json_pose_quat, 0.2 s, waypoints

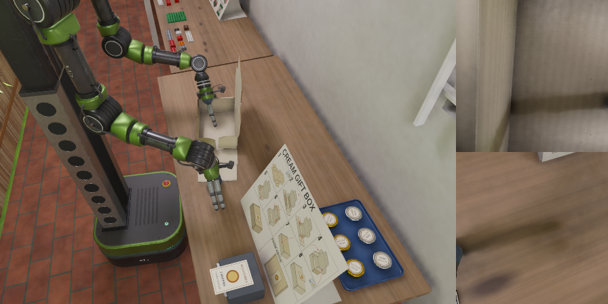R 443 -368 33, 18 -25 -95, -9 -97 24, 126, tips 0 -71 147, 12 74 147, -12 74 147. L 469 91 20, 23 2 -97, -10 -99 -5, 126, tips 0 75 145, 12 -74 147, -12 -74 147. Base. Camera 427 -1092 1052, 5 67 -74, 99 -12 -4
{"right": {"position": [0.443, -0.368, 0.033], "rotation": [0.125, 0.987, -0.035, 0.098], "gripper": 0.126, "thumb": [0.000, -0.071, 0.147], "index": [0.012, 0.074, 0.147], "middle": [-0.012, 0.074, 0.147]}, "left": {"position": [0.469, 0.091, 0.020], "rotation": [0.017, -0.992, 0.053, -0.116], "gripper": 0.126, "thumb": [0.000, 0.075, 0.145], "index": [0.012, -0.074, 0.147], "middle": [-0.012, -0.074, 0.147]}, "base": [0.000, 0.000, 0.000]}

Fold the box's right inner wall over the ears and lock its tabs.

{"right": {"position": [0.443, -0.365, 0.041], "rotation": [0.097, 0.990, -0.038, 0.098], "thumb": [0.000, -0.077, 0.144], "index": [0.012, 0.074, 0.146]}, "left": {"position": [0.469, 0.091, 0.015], "rotation": [0.029, -0.991, 0.054, -0.115], "thumb": [0.000, 0.076, 0.146], "index": [0.012, -0.073, 0.147], "middle": [-0.012, -0.073, 0.146]}}
